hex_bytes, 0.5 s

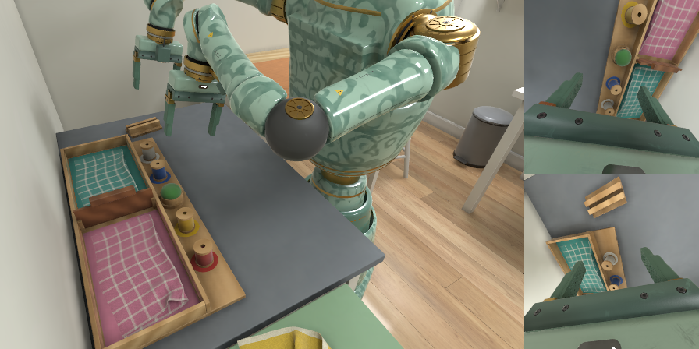R -279 367 859, -22 97 -12, 84 25 49, 90. L -143 366 624, -22 97 -11, -84 -25 -48, 90. Base. Camera 545, 2 61 79, 100 -4 0

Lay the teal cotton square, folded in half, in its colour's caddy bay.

done
